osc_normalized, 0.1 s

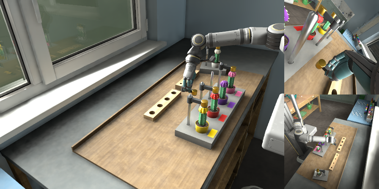R 523 21 82, 0 0 -100, 0 100 0, 7, tips 13 27 104, 20 47 105, 5 47 105. Base. Camera 149 877 615, 51 -69 -52, -82 -57 -5

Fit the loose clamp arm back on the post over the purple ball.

[-0.060, 0.024, 0.112, -0.004, 0.003, -0.001, 1.00, 0.000, 0.000, 0.000, 0.000, 0.000, 0.000, 0.000, 0.000, 0.000, 0.000, 0.000, 0.000]
